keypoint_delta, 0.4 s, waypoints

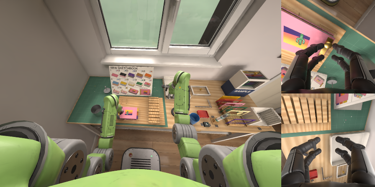R 237 646 459, -3 97 26, 5 -25 97, 39, tips 19 -28 147, 18 28 147, -18 28 147, -18 -28 147. L -200 759 332, -6 99 13, -92 -1 -40, 20, tips 19 18 147, 18 -18 147, -18 -18 147, -18 18 147. Base. Head 2 55. Camera 835, 0 82 58, 100 0 0

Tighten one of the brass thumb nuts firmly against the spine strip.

R500500500t500500500i500500500m500499500r500501500 L500506500517500507484499493t500490496i500515495m500514495r500486495 B500500500
